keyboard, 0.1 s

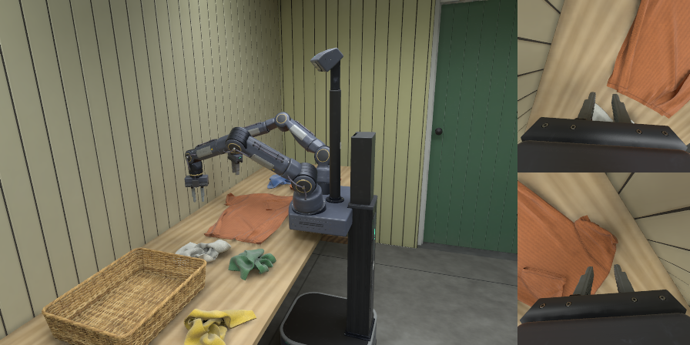R -175 627 2221, -4 100 7, -51 -8 85, 38. L -332 627 1752, 1 100 0, 100 -1 0, 30. Base. Camera 1612, -1 28 96, 100 5 0

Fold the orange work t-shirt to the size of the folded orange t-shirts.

R> a6 f10 w2 q4 L> d4 f10 s3 e3 z3
